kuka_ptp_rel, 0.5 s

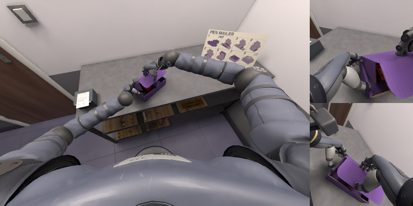R joints 72 28 -84 91 62 -47 18, 582 5 973, 6 7 -100, 65 75 9, 51, tips 15 14 124, 21 80 125, 4 80 125, -13 80 121, -27 83 110. L joints 29 32 -59 108 -3 -74 124, 550 104 881, 42 -46 -79, -69 -72 5, 73, tips 17 -3 125, 23 -90 125, 4 -91 126, -13 -91 122, -27 -93 108. Torso joints 766. Base. Head -3 60. Camera 112 -3 1460, 50 -3 -87, -5 -100 0

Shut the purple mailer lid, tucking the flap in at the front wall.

R: PTP_REL {A1 -4.68, A2 1.69, A3 -0.71, A4 0.32, A5 -6.91, A6 9.69, A7 2.37}
R: GRIP(50.0)
R: SET_thumb({thumb_x 1.1, thumb_y 3.0, thumb_z 0.0})
R: SET_index({index_x -0.8, index_y -0.7, index_z 0.0})
R: SET_middle({middle_x 0.0, middle_y -0.1, middle_z 0.0})
R: SET_ring({ring_x -0.1, ring_y -4.3, ring_z -0.1})
R: SET_little({little_x 0.0, little_y -5.9, little_z 0.0})
L: PTP_REL {A1 0.00, A2 0.07, A3 0.04, A4 -0.04, A5 0.09, A6 0.12, A7 -0.01}
L: GRIP(72.8)
L: SET_thumb({thumb_x -1.0, thumb_y -0.4, thumb_z 0.1})
L: SET_index({index_x -1.2, index_y -0.3, index_z 0.2})
